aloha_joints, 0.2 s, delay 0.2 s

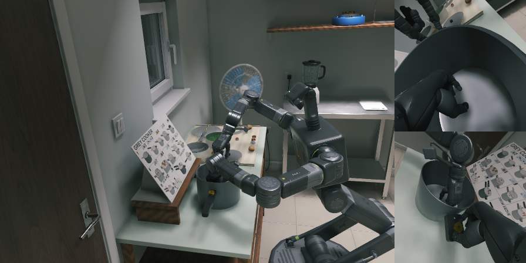R joints 130 41 -105 113 91 -54 34, 499 -73 133, 0 0 -100, 76 65 0, 11, tips 15 28 124, 15 66 125, 6 43 74, -10 41 66, -21 39 60. L joints 98 29 -84 85 101 -70 -33, 540 53 22, 0 15 -99, -6 99 15, 19, tips 15 -23 125, 15 -71 125, 6 -43 75, -10 -40 66, -22 -39 60. Torso joints 157. Base. Camera 604 1409 911, 1 -93 -38, -100 2 -7
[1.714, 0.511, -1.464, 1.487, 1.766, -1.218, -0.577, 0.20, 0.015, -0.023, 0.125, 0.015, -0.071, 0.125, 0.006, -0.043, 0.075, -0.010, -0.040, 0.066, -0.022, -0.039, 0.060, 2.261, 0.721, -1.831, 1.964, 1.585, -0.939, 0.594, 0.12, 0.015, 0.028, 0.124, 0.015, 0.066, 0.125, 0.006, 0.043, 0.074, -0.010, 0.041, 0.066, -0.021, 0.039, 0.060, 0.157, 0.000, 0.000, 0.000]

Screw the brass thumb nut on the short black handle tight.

[1.702, 0.504, -1.490, 1.479, 1.742, -1.223, -0.575, 0.26, 0.015, -0.023, 0.125, 0.014, -0.082, 0.126, 0.006, -0.043, 0.075, -0.010, -0.040, 0.067, -0.021, -0.040, 0.059, 2.272, 0.711, -1.839, 1.972, 1.555, -0.952, 0.668, 0.00, 0.018, 0.055, 0.114, 0.020, 0.041, 0.115, 0.006, 0.043, 0.069, -0.010, 0.041, 0.061, -0.021, 0.039, 0.056, 0.156, 0.000, 0.000, 0.000]
